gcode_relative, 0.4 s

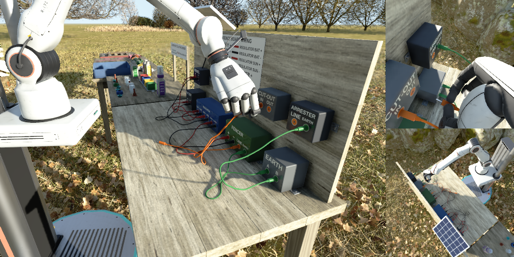R 751 -97 219, 33 27 -90, 25 -95 -19, 0, tips 26 53 154, 27 78 157, 10 65 87, -14 62 77, -32 61 70. Base. Camera 520 -806 495, 6 91 -42, 100 -7 0

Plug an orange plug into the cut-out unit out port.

G91 G1 X32.1 Y6.9 Z-1.4 A-0.6 B2.2 C5.5 S0.4
M100 (thumb) 0.0 1.9 -1.1
M100 (index) 0.4 -2.7 -0.9
M100 (middle) 0.0 -1.0 1.7
M100 (ring) 0.5 -1.3 1.1
M100 (little) 0.5 -1.0 1.1
